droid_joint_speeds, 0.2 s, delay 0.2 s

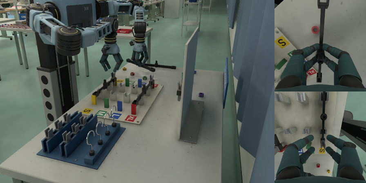R joints 75 24 -87 123 -103 95 88, 308 -12 127, 0 1 -100, -98 -18 0, 31, tips 19 -24 131, 19 24 131, -19 23 131, -19 -23 131. L joints 95 76 -115 135 -104 75 130, 331 258 81, 0 1 -100, 36 93 1, 2, tips 19 11 129, 19 -8 130, -19 -9 130, -19 9 130. Torso joints 730. Base. Camera 1000 -1007 523, -44 80 -40, 88 48 0

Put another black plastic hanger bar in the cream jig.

[0.00, 0.70, 0.08, 0.13, 0.06, -0.09, -0.55, 0.72, 0.000, 0.000, 0.000, 0.000, 0.000, 0.000, 0.000, 0.000, 0.000, 0.000, 0.000, 0.000, 0.03, -0.71, 0.11, -0.15, 0.16, -0.02, 0.03, 1.00, 0.000, 0.000, 0.000, 0.000, 0.000, 0.000, 0.000, 0.000, 0.000, 0.000, 0.000, 0.000, 0.001, 0.000, 0.000, 0.00]
